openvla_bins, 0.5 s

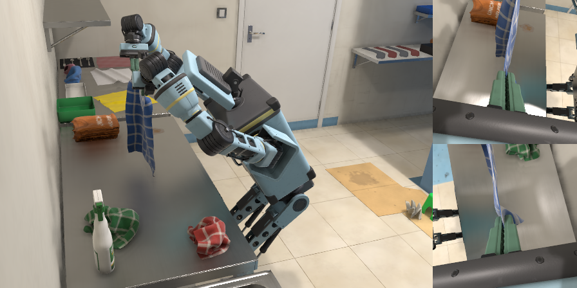R -329 -284 1752, 7 100 -5, -95 5 -32, 2. L -260 -189 1570, -29 30 91, 95 -4 31, 3. Base. Camera 1887, 3 -89 -46

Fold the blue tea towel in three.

102 135 120 141 120 169 0 100 134 121 123 114 159 11 128 128 128
